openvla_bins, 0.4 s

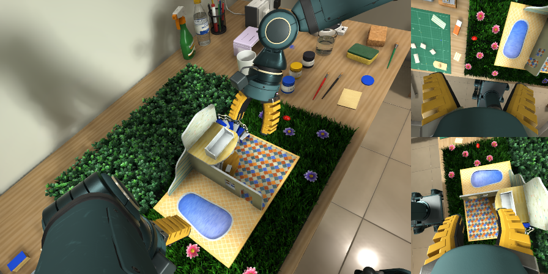R 104 -33 575, -17 87 47, -78 -41 47, 55. L -78 197 400, 15 61 78, 61 -68 41, 87. Camera 1448, -15 -61 -78

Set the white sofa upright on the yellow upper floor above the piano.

128 128 127 129 128 129 254 128 128 128 128 128 128 254
